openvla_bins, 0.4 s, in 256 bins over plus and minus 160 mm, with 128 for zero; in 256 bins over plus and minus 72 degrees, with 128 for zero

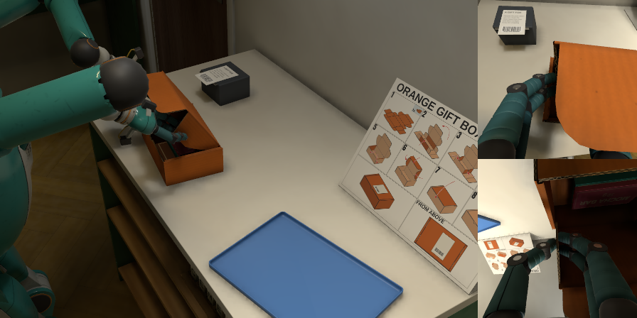R -142 -61 1444, 74 30 60, -36 -58 73, 0, tips 0 -8 145, 12 7 146, -12 7 146. L -217 -174 1596, 69 37 63, 41 51 -75, 0, tips 0 8 145, 12 -8 146, -12 -6 146. Base. Camera 947, -1 -80 -60

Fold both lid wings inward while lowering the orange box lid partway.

125 136 129 127 128 118 0 128 128 128 128 128 128 128 128 128 123 132 133 135 137 127 0 128 128 128 128 128 128 128 128 128 128 128 128
